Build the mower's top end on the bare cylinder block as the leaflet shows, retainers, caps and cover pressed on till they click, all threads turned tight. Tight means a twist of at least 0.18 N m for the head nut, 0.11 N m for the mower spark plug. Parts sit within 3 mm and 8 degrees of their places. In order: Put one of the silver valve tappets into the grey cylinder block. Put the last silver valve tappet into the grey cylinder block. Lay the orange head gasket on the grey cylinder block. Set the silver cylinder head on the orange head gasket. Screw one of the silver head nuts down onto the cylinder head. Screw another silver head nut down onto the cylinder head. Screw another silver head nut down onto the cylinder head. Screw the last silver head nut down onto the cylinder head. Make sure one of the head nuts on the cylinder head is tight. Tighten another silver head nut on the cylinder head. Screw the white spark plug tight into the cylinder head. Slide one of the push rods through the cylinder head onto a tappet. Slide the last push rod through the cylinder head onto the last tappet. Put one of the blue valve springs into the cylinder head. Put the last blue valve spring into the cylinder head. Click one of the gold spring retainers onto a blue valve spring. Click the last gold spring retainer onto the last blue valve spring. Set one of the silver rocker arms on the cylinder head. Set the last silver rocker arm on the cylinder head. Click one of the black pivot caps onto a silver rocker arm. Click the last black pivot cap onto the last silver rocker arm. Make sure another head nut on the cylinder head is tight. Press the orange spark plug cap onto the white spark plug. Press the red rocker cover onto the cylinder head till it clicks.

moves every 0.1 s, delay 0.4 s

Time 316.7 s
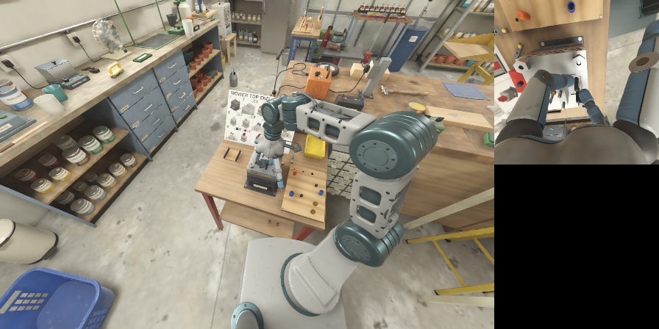C553 R517639356499600499406498467019t500481657i623500639m500519657r376500638e559554300

R528461490500503500500t500497500m500503500
R543464484500504500500t500498500m500502500
R551476481500504499500t500498500m500502500
R551502480500504499500
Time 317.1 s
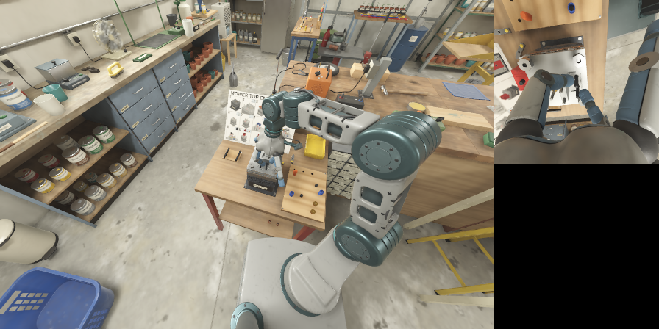C553 R517634356499600499406498466020t500480657i624500638m500520657r376500638e560553299

R545529483499504499500t500498500m500502500
R532550488499504499500
R520561493500503499500t500498500m500502500
R512565496500503499500m500502500
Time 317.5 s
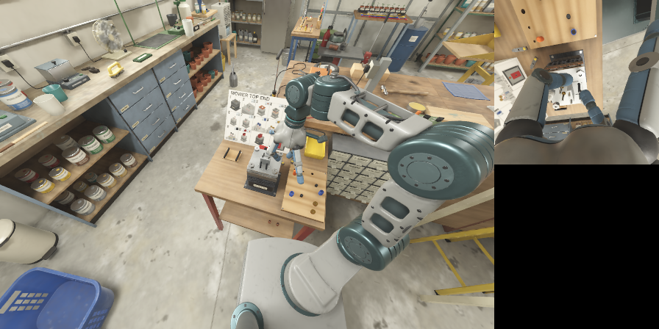C553 R534620350499600501404499471025t500478657i624500638m500522657r376500638e570549287

R507564497t500498500m500502500
R503560499m500502500
R501553499t500498500m500502500
R500540500m500502500
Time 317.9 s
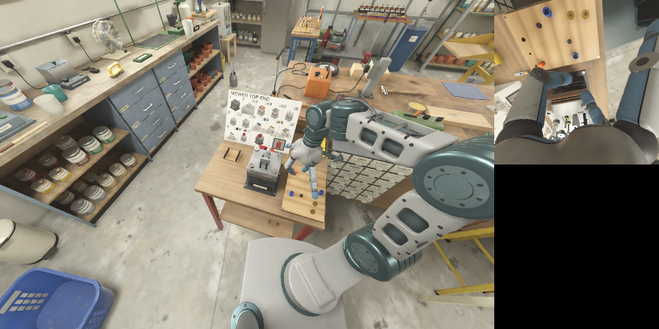C553 R548639344499600500403499476029t500476657i624500638m500524657r376500638e574549282

R500528500
R500514500
R500504500
hold
